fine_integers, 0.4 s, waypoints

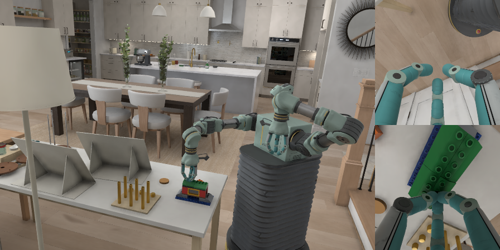R 614 -25 115, 0 0 -100, 69 72 0, 0, tips 0 -8 147, 6 4 147, -5 3 147. L 329 270 345, 0 0 -100, -71 -71 0, 18, tips 0 17 146, 15 -9 146, -14 -8 146. Base. Camera 1285 1177 833, -45 -84 -29, -89 46 5
61449,-2470,11489,11690,29146,-28,0,0,-779,14690,586,376,14731,-534,343,14718,32928,27020,34454,28993,-12007,18,1780,0,1735,14635,1455,-855,14630,-1432,-813,14642,0,0,0

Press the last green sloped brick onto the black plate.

61514,-2353,9278,11694,29163,-47,0,0,211,14124,-732,-417,13874,763,-422,13877,32939,27015,34445,28988,-12004,9,1798,0,1745,14635,1485,-876,14591,-1445,-811,14639,11,-4,-1
